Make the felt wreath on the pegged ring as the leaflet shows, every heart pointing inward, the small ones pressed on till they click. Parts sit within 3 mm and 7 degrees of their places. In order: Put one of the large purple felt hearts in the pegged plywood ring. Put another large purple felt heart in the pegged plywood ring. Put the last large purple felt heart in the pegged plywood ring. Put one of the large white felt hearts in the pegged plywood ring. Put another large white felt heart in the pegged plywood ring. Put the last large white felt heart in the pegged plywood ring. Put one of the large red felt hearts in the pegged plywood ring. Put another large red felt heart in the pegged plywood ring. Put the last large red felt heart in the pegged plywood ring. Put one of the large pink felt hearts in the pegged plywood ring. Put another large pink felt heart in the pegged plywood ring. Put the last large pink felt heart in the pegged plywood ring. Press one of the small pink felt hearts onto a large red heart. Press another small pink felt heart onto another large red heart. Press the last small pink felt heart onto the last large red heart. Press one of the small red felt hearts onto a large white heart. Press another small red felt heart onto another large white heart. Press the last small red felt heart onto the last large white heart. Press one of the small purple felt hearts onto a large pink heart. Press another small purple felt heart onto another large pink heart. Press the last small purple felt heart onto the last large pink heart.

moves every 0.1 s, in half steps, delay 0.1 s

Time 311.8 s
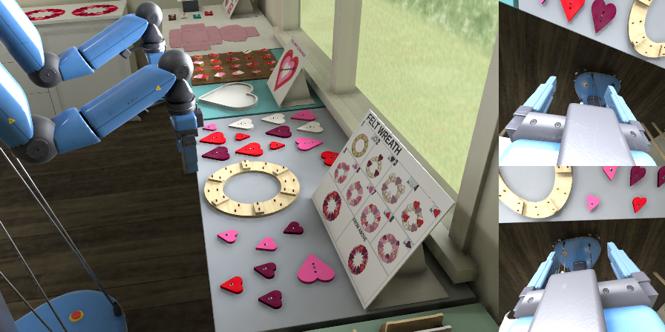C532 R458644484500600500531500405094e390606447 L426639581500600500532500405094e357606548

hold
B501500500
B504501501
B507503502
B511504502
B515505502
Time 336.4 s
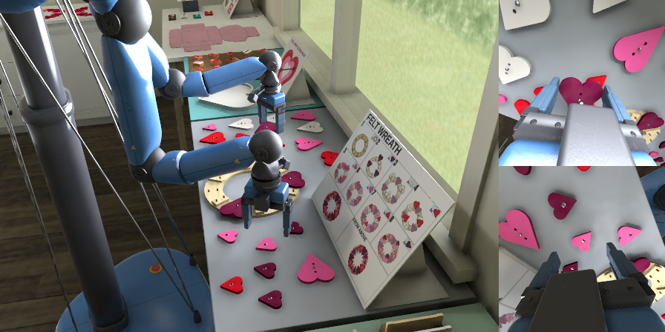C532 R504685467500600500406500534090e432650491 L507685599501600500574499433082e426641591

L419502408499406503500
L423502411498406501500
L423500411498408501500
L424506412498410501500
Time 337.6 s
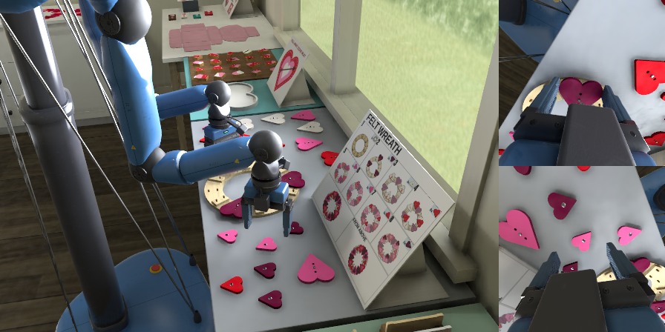C532 R504685467500600500406500534090e432650491 L472691558500600500577500564082e399649585

hold
L500510500
L501520502
L501518502
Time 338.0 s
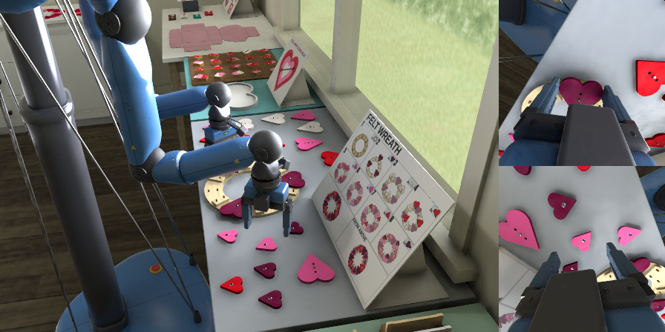C532 R504685467500600500406500534090e432650491 L472694559500600500577500564082e398649585

L500510500
L500506500
L500506500
L498508501
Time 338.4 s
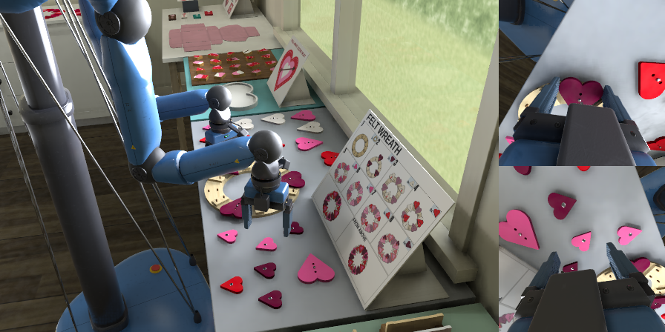C532 R504685467500600500406500534090e432649491 L473695559500600500577500564082e398649585

L498508501500500500508
hold
hold
hold
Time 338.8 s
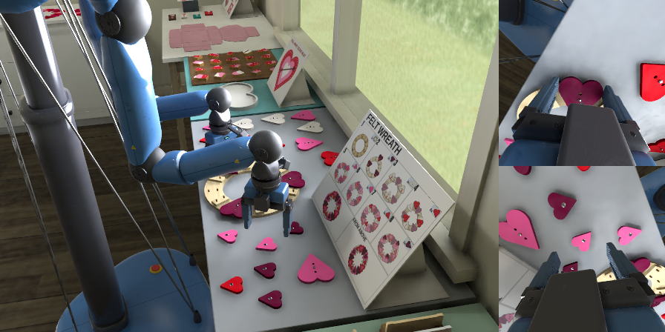C532 R504685467500600500406500534090e432650491 L472696559500600500577500564090e398649585

hold
hold
L500478500
L500456500
L500448500
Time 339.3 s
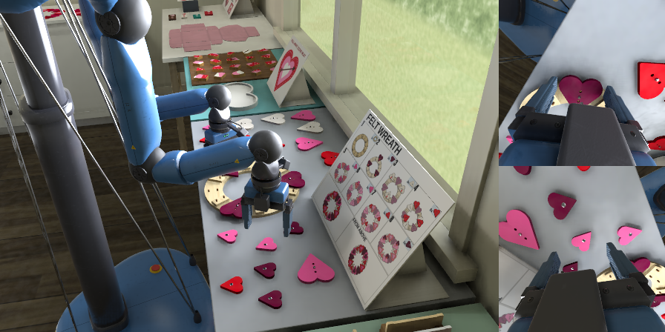C532 R504685467500600500406500534090e432649491 L472691559500600500577500564090e398649585

L499454498
L502472499
hold
hold
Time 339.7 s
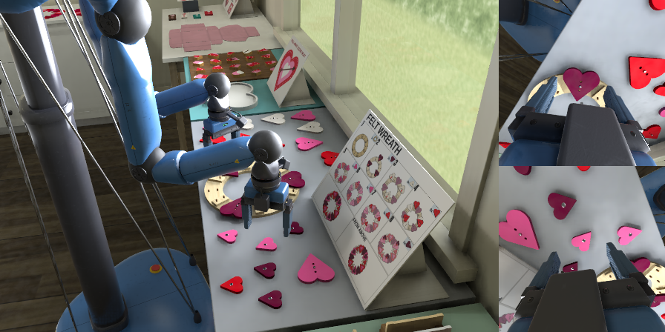C532 R504685467500600500406500534090e432650491 L473685559500600500577500564090e400649585

hold
B500500499
B500501493
B500503482
B499505469
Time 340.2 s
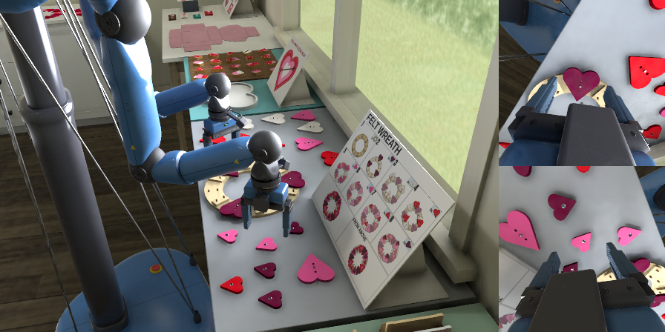C532 R504685466500600500406500535090e431650491 L473685558500600500578500563090e400649585

B499507457
L497498499 B499508447
B500510438
B500511432
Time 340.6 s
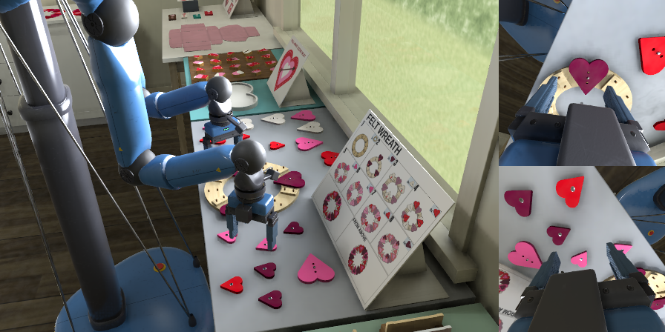C532 R493685455500600500411500546090e424650489 L474685550500600500585500553090e406649586

B499511428
B499511427
B499511429
B499511432
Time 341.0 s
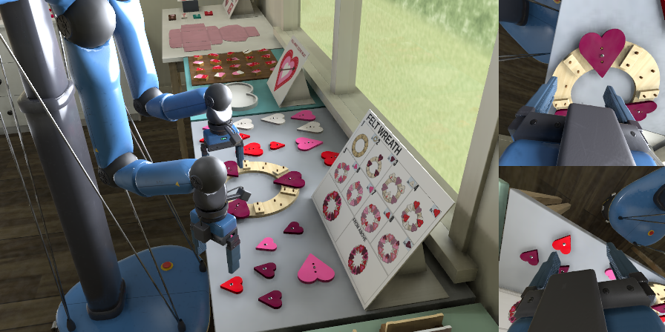C532 R469685438500600500426500567090e409650487 L474685534500600500595500530090e417649586

B499510438
B500508446
B500506456
B500505467
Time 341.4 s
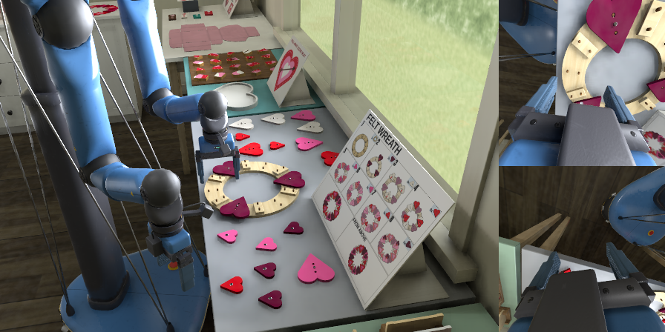C532 R451685430500600500438500578090e401650488 L471685524500600500599500514090e423649584

B500503480
hold
hold
L501500502500502500504 B500500500
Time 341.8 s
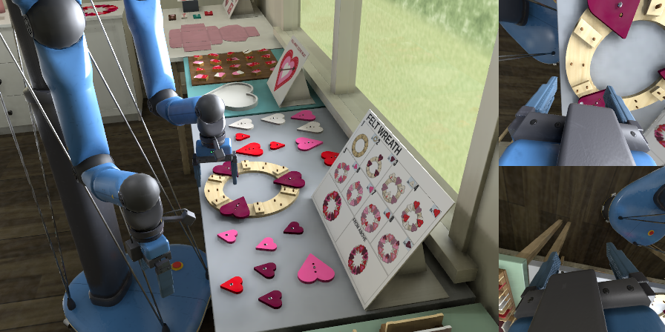C532 R443685427500600500443500582090e398650489 L470685520500600500600500507090e426649583

L503500517500506500500
L507500540500514500500
L514500575500526500500
L519500605500538500500
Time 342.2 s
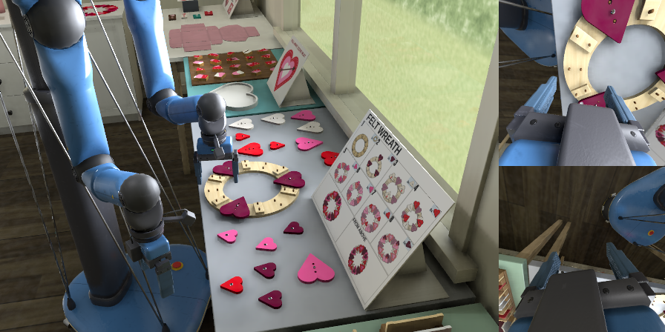C532 R443685427500600500443500582090e398650489 L471685526500600500600500498094e423649589

L522500617500544500500
L523500619502544499500
L523500619502544499500
L523500619502544499500
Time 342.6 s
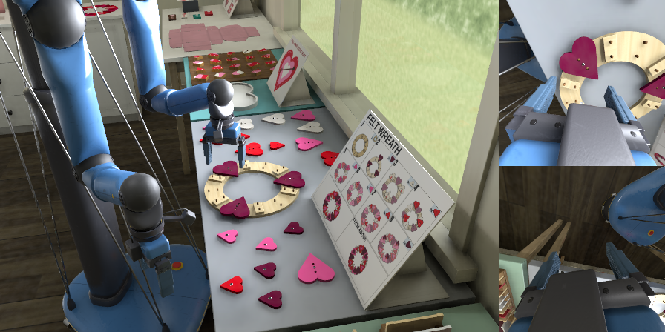C532 R443685427500600500443500582090e398650489 L475685549500600499596500470094e415649597

L523500619502544499500
L523500619502544499500
L524500620502544499500
L524500620502544499500
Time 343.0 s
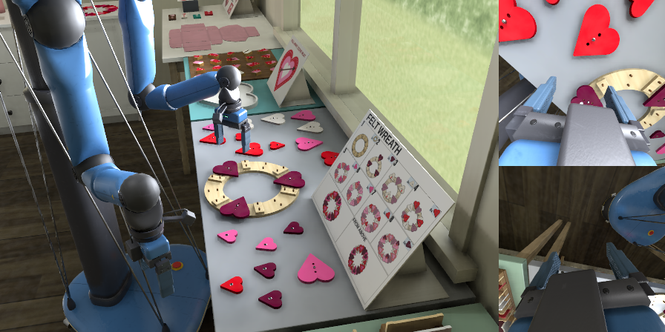C532 R443685427500600500443500582090e398650489 L480685576500600499580500440094e406649597

L524500620503544498500
L524500620503544498500
L524498620503542501500
L525500622503542501500
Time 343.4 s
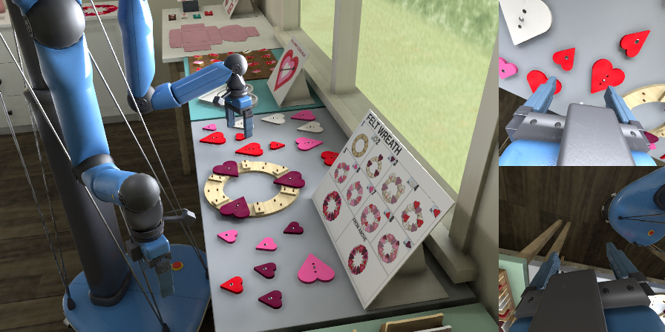C532 R443685427500600500443500582090e398650489 L485685606500600499552499415094e412649592

L526510621503544498500
L523518616503542498500
L516522588503532501500
L511522554503520501500
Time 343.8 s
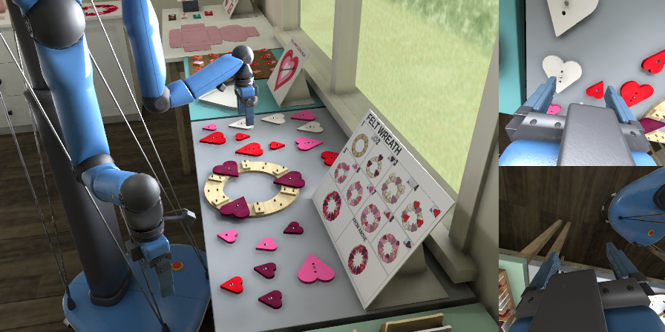C532 R443685427500600500443500582090e398650489 L490687628500600499525499403094e420650594

L505516525
L504508507
L503504501
hold
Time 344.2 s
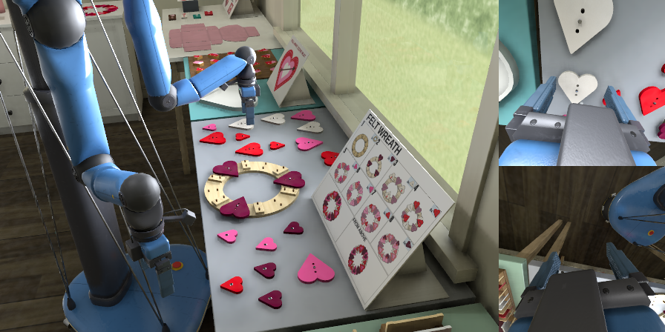C532 R443685427500600500443500582090e398650489 L491691636500600500517500401094e424649596

hold
hold
L495508507
L491516512
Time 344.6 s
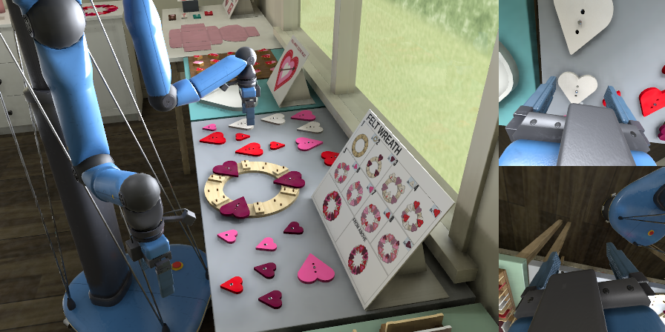C532 R443685427500600500443500582090e398650489 L491692636500600500517500401094e424649596

L493522508
L497524502
L498522501
L500518500500500500488
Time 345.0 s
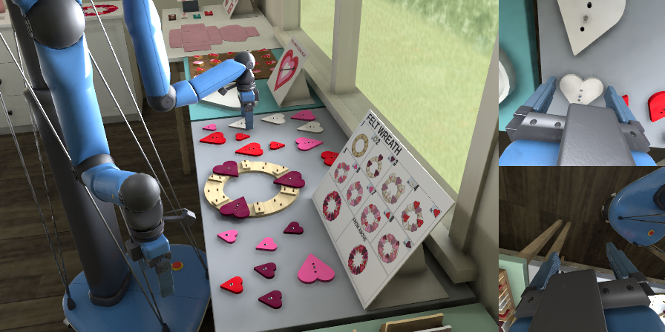C532 R443685427500600500443500582090e398650489 L490697637500600500517500401094e423649596

L500510500
L500504500
hold
hold
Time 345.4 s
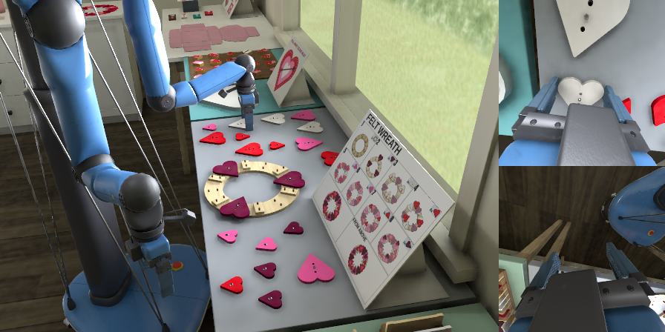C532 R443685427500600500443500582090e398649489 L490699637500600500517500401083e422649596

hold
hold
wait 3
L500482500
L498464497500502500500
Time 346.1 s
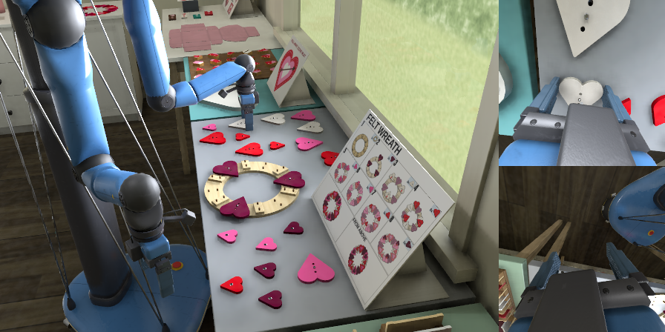C532 R443685427500600500443500582090e398650489 L490697637500600500517500401082e422649596

L495454484500512500500
L490452462500530500500
L481458428500558500500
L473470398500582500500
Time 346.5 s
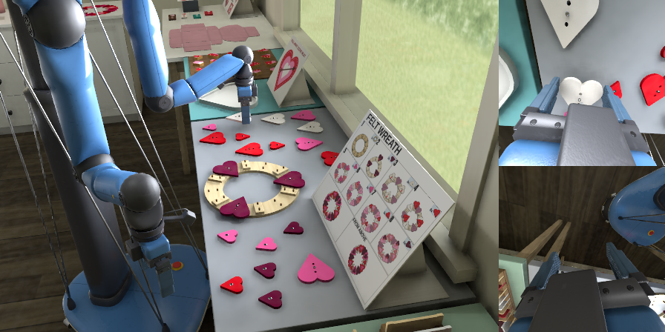C532 R443685427500600500443500582090e398650489 L488687628500600500492500400082e418650593

L470484385500592500500
L469494384498594501500
L469500384498596501500
L470502385498594501500
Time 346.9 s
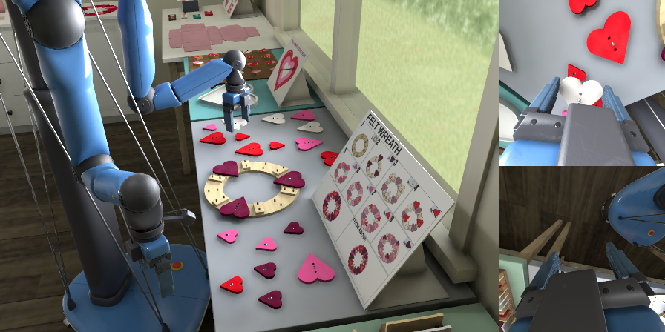C532 R443685427500600500443500582090e398650489 L482685606500600501435501424082e408649591

L468502385498594501500
L468502385498594501500
L469500384497594499500
L471500383497596499500
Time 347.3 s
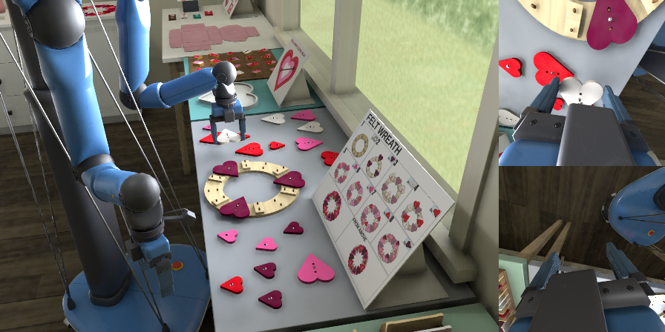C532 R443685427500600500443500582090e398650489 L474685577500600501400500496082e400647600

L471502383498596501500
L470502381498594501500
L468500382498594501500
L469502384497594502500
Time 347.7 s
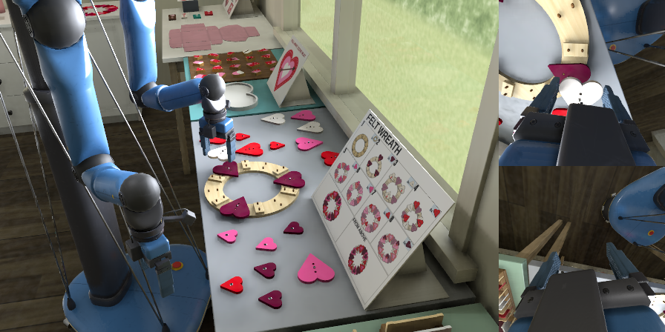C532 R443685427500600500443500582090e398650489 L467685551501600501423500564082e410649602

L471510383497594502500
L471516387498590501500
L479520415498568501500
L488522447498542501500
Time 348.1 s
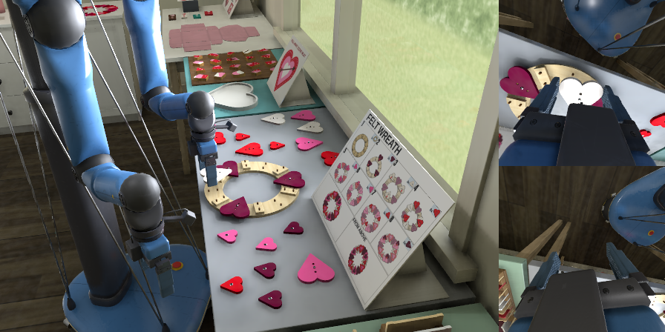C532 R443685427500600500443500582090e398650489 L462688530500600501472499596082e418650595

L494518473498520501500
L498510492
L500504500
hold
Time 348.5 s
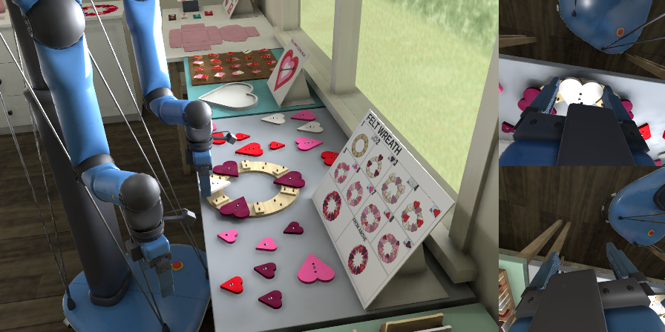C532 R443685427500600500443500582090e398650489 L461691525500600500486500599082e420649592

hold
hold
L498496504500498500500
L498492508500496500500
L499498505
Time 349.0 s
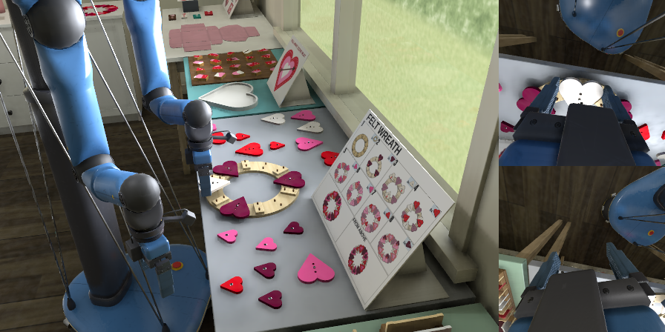C532 R443685427500600500443500582090e398650489 L460690526500600500484500599082e420649592

L499504503
L498504501
hold
L500500500
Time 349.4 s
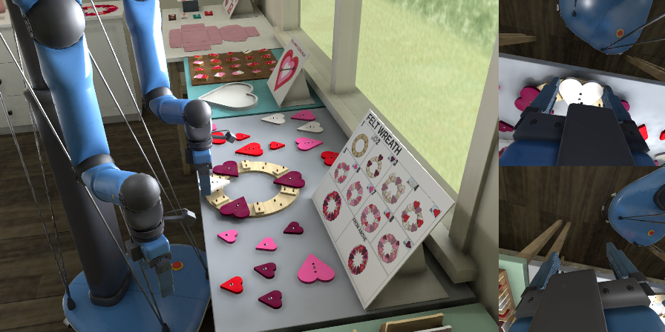C532 R443685427500600500443500582090e398650489 L460691526500600500484500599082e420650593

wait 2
L499510498
L496520498500498500500
L497518499
L500512500
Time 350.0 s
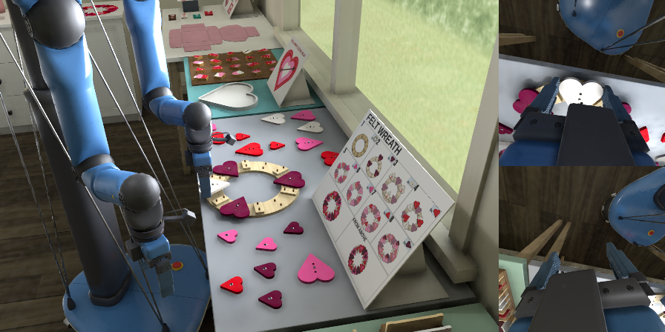C532 R443685427500600500443500582090e398650489 L460694526500600500483500599082e419650593

L500508500
L500506500
L500506500
L500506500500500500508
